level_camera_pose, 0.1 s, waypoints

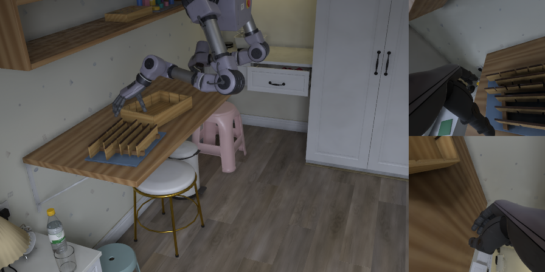R -59 729 2311, 35 80 48, -85 5 53, 15, tips 15 32 124, 22 62 125, 5 62 125, -11 39 66, -27 38 60. L -336 658 1608, -6 100 4, 98 5 20, 96, tips 15 12 123, 26 -105 124, 5 -106 125, -16 -106 122, -40 -102 103. Base. Camera 1757, -2 44 90, 100 4 0
R485682828535580548415505553015t500500500i500500500m500500500r500500500l500500500 L416665652494600504598505520096t500500500i500500500m500500500r500500500l500500500 B500500500

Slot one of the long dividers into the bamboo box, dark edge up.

R485682828535580548416505554015m500499500 L416664652 B508612536
